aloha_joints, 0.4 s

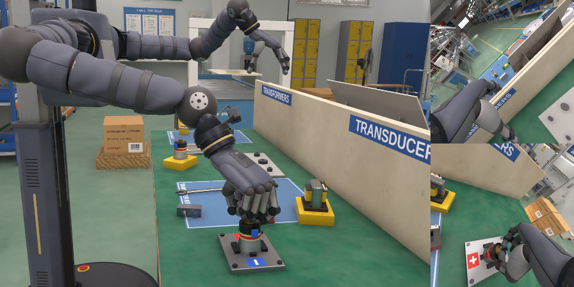R joints 65 84 -80 86 61 -46 48, 520 -596 61, 0 0 -100, 86 -52 0, 2, tips 17 35 107, 19 58 108, 6 45 62, -10 43 56, -22 42 51. L joints 86 25 -62 92 53 -97 55, 616 89 284, 0 0 -100, -100 0 0, 96, tips 15 12 123, 21 -106 124, 4 -106 125, -13 -107 122, -28 -104 102. Torso joints 657. Base. Camera 464 -1218 358, -1 97 -24, 100 2 2
[1.498, 0.437, -1.089, 1.602, 0.932, -1.693, 0.965, 1.00, 0.015, 0.012, 0.123, 0.021, -0.106, 0.124, 0.004, -0.106, 0.125, -0.013, -0.107, 0.122, -0.028, -0.104, 0.102, 1.140, 1.457, -1.404, 1.507, 1.057, -0.807, 0.842, 0.02, 0.017, 0.035, 0.107, 0.019, 0.058, 0.108, 0.006, 0.045, 0.062, -0.010, 0.043, 0.056, -0.022, 0.042, 0.051, 0.657, 0.000, 0.000, 0.000]

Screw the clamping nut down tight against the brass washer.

[1.499, 0.436, -1.089, 1.602, 0.932, -1.693, 0.965, 1.00, 0.015, 0.012, 0.123, 0.021, -0.106, 0.124, 0.004, -0.106, 0.125, -0.013, -0.107, 0.122, -0.028, -0.104, 0.102, 1.138, 1.437, -1.393, 1.530, 0.954, -0.910, 1.052, 0.00, 0.021, 0.057, 0.091, 0.023, 0.037, 0.093, 0.007, 0.044, 0.063, -0.010, 0.043, 0.056, -0.022, 0.042, 0.051, 0.657, 0.000, 0.000, 0.000]
